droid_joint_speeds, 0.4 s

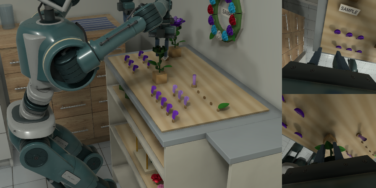R joints 115 -1 -112 64 -57 91 6, 490 16 129, -8 -11 -99, 79 -61 0, 26. L joints 117 60 -98 97 105 -103 35, 445 324 180, 0 0 -100, -5 -100 0, 46. Torso joints 312. Base. Camera -158 -1390 713, 32 83 -45, 93 -37 -2

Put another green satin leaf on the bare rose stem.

[0.00, 0.00, 0.00, -0.01, 0.00, 0.00, 0.00, 0.65, 0.00, 0.00, 0.00, 0.00, 0.00, 0.00, 0.00, 0.58, 0.000, 0.000, 0.000, 0.000]
